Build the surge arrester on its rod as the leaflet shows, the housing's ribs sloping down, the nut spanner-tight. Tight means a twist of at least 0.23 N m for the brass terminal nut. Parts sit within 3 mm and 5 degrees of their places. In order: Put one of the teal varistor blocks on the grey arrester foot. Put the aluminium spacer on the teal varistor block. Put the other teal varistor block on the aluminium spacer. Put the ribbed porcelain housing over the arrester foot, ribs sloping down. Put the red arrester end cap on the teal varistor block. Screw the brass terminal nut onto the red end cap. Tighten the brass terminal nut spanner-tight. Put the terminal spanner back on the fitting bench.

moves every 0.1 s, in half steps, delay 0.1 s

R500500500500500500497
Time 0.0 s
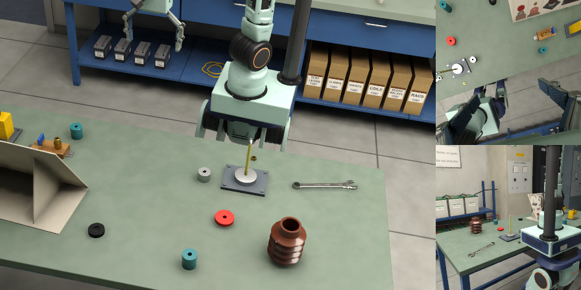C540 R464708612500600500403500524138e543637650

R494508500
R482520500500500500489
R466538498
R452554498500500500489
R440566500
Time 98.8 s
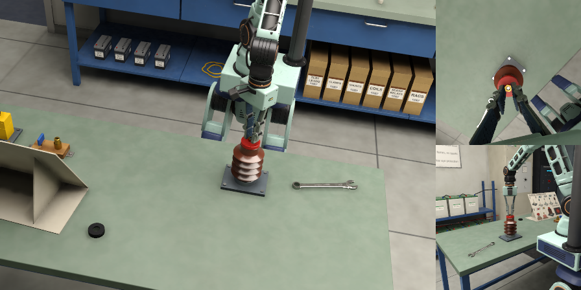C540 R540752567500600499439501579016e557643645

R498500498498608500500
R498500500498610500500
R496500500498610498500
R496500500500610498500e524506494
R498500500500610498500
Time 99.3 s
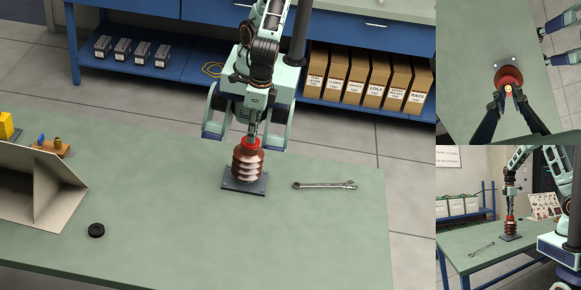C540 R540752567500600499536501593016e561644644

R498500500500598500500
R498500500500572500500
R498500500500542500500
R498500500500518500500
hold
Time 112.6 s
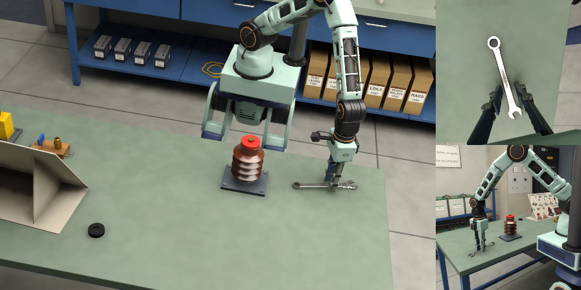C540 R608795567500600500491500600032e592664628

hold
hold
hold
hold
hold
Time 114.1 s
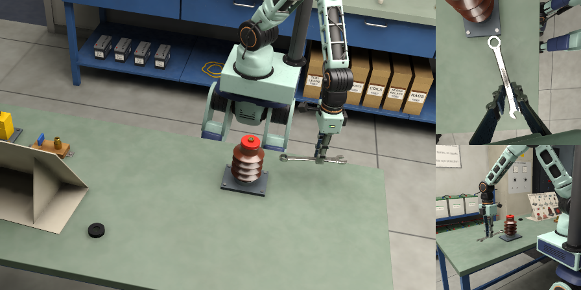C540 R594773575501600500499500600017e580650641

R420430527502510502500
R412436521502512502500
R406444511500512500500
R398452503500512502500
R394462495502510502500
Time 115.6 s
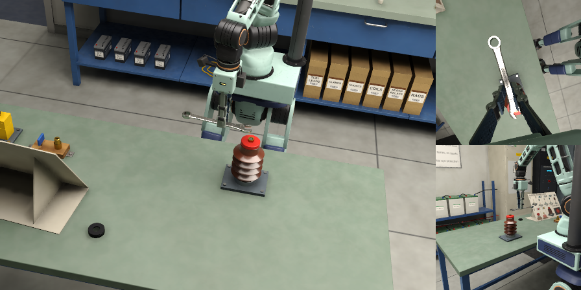C540 R516744573500600500528500596017e554642647

R486530498498504502500
R496520500
hold
hold
hold
R508508500
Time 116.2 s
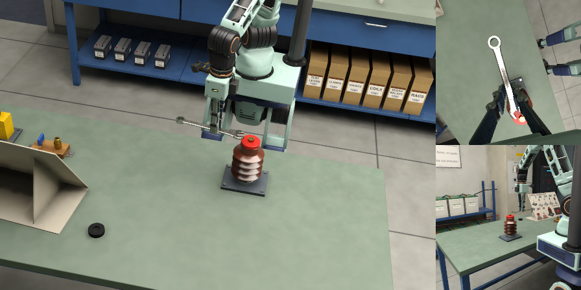C540 R513749573500600499530501595017e554643642

R514516498502502498500
R516516498
R516512498
R518504500
R518500500
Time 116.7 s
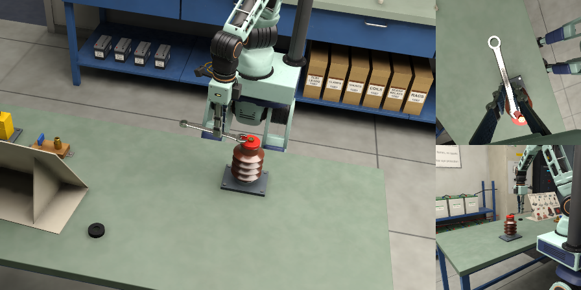C540 R516753572500600500531500595017e555644641

R516500500
R518500500
R514498500
R512498500
R508500500
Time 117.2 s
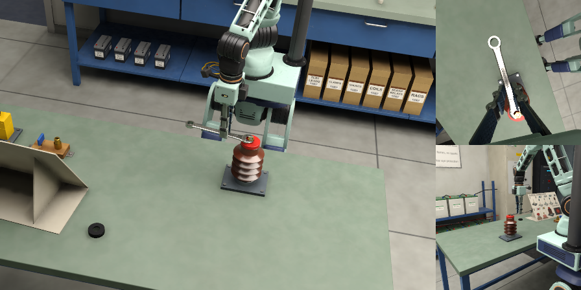C540 R521753572500600500531500595017e556644642

hold
hold
R502498504500508500500
R504498510500516500500
R504498514500520500500
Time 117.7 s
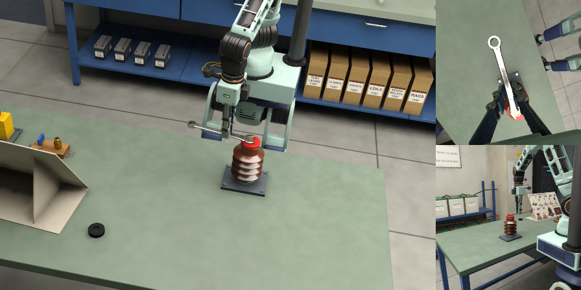C540 R522753573500600500533500594017e556643643

R506498514500522500500
R506500514500522498500
R506500512500522498500
R506498512500522500500
R506498512502522500500
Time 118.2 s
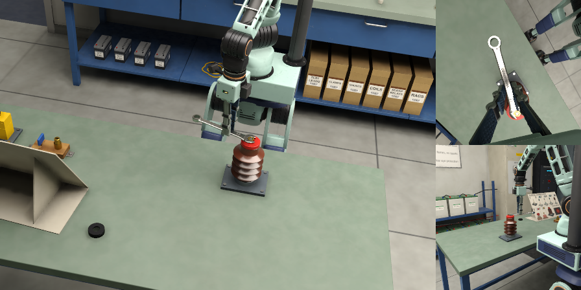C540 R523753576501600499551500586017e556642647

R504498508
hold
hold
R500498500500498498500
R496498498500496498500
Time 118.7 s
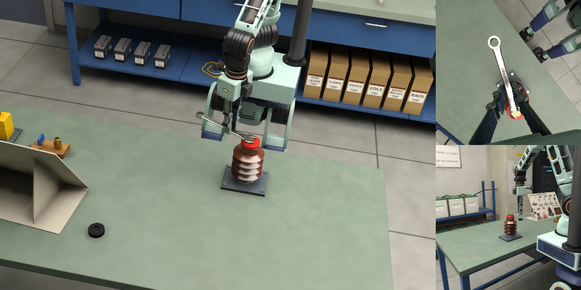C540 R524753578500600500558500581017e557641648

R486498502500496500500
R476500506
R472500510
R474498510
R488486506
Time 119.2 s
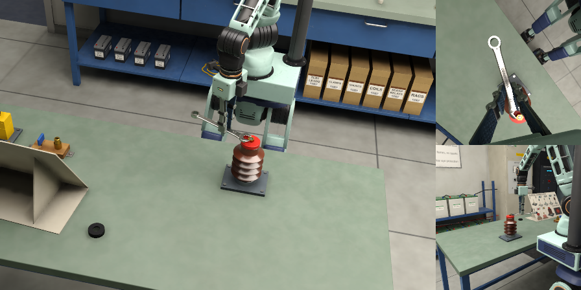C540 R520753579501600500556500583017e555642647

R504476504500498500500
R528480504500494500500
R548494508500490500500
R572508513502488500500
R588516515502484500500
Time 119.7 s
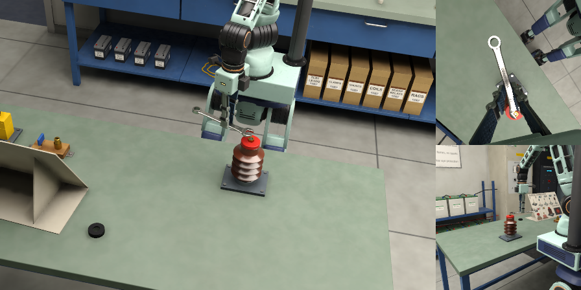C540 R523749580500600499553500585017e554640653

R596520519500482500500
R600520519500482498500
R600520519500482498500
R600522517500482500500
R598524515500482500500
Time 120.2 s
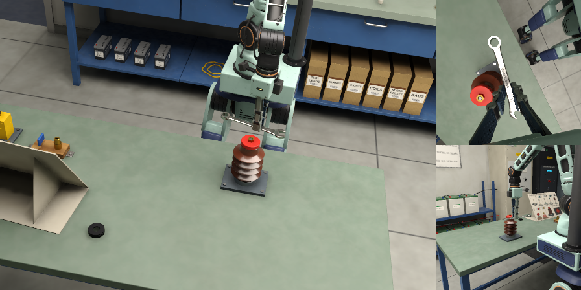C540 R549755585500600500539500592017e556638659

R598528511500482498500
R598534501500482498500
R592540493500480498500e556516470
R588546483500480498500e564522460
R584550473500480498500
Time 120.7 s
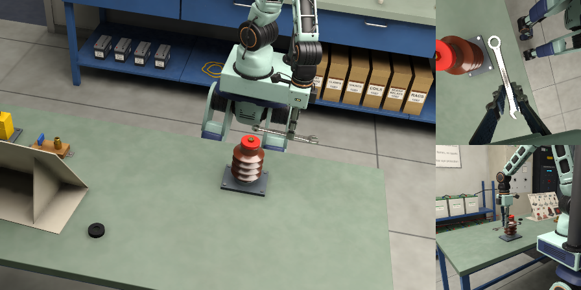C540 R576764586500600500522500598017e565641655

R576556463500482498500
R568560456500482498500
R564562450498482500500
R560564448498482500500
R556560450498482498500
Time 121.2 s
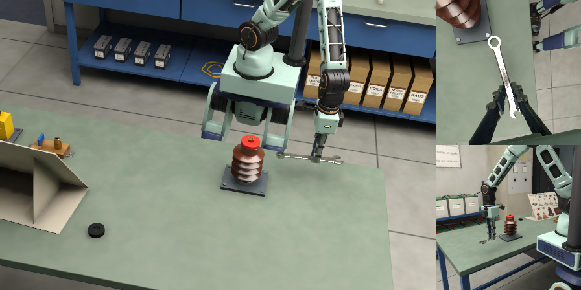C540 R596779577500600501504499600017e583651640

R550554454498484498500
R536540466498490498500
R520528478498494498500
R508522488
R502518496
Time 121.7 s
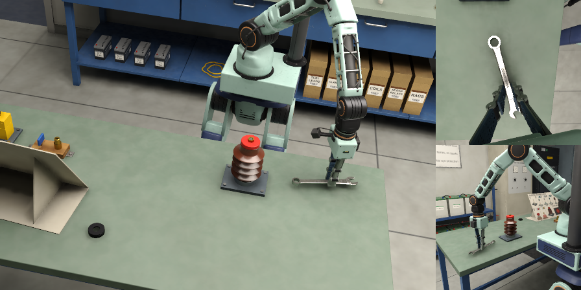C540 R608793567500600501492499600017e591663629

R500510500
hold
hold
R500500500500500500510
hold
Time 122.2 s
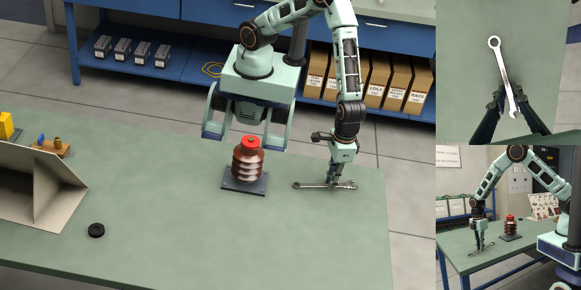C540 R609795566501600500491500600017e592665628

hold
hold
R498492500
R498478500
R498456504
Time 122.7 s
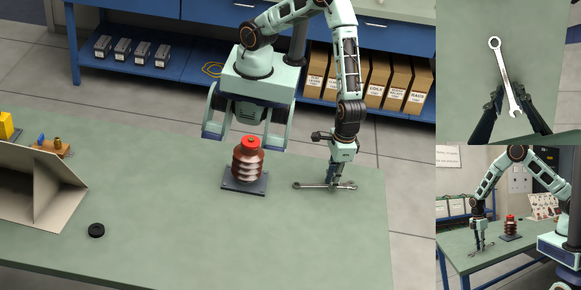C540 R608794566501600500491500600028e592664628

R496436512
R490424520
R486420526
R488432526
R492450518
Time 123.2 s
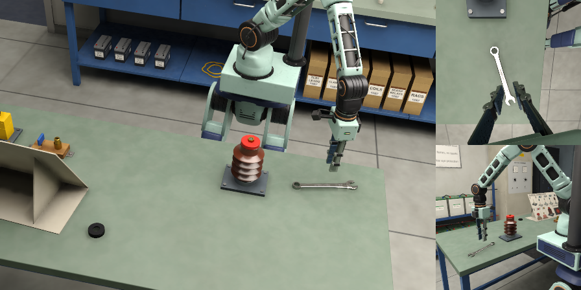C540 R606775571501600500491500600027e586654637

R494472510
hold
hold
hold
R500500500
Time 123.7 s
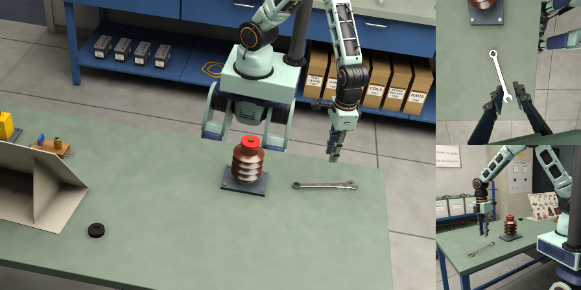C540 R605770573501600500492500600027e583651642

hold
hold
hold
hold
hold
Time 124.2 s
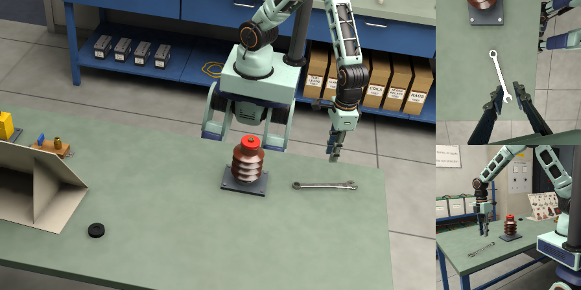C540 R605770573501600500492500600028e583651642

hold
hold
hold
hold
hold
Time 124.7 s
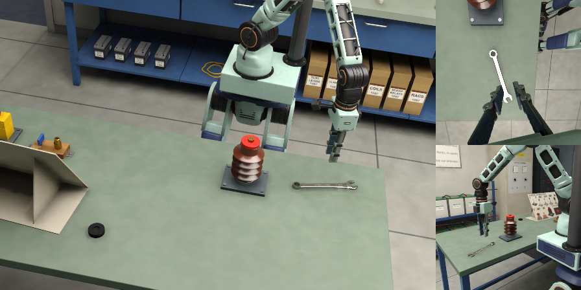C540 R605770573501600500492500600028e583651642

done
